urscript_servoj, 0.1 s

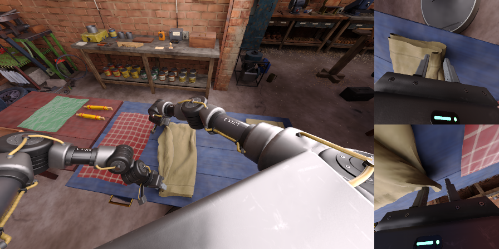R joints 70 -7 -107 34 -49 -30 -12, 716 -82 823, 53 -19 -83, 57 80 18, 41. L joints 75 14 -121 113 -43 -17 -31, 308 42 818, -18 -30 -94, 47 81 -35, 36. Torso joints 817. Base. Camera 121 -27 1507, 58 -23 -78, -37 -93 0
servoj([1.2195, -0.1224, -1.8610, 0.5968, -0.8532, -0.5276, -0.2149]) # right
rq_move(161) # right
servoj([1.3014, 0.2506, -2.1142, 1.9791, -0.7576, -0.3046, -0.5406]) # left
rq_move(172) # left
set_torso([0.817])
set_base([0.000, 0.000, 0.0000])

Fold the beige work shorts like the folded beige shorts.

servoj([1.2198, -0.1852, -1.8496, 0.4868, -0.8528, -0.4948, -0.2577]) # right
rq_move(155) # right
servoj([1.3287, 0.2961, -2.1138, 1.9969, -0.7601, -0.2777, -0.5615]) # left
rq_move(158) # left
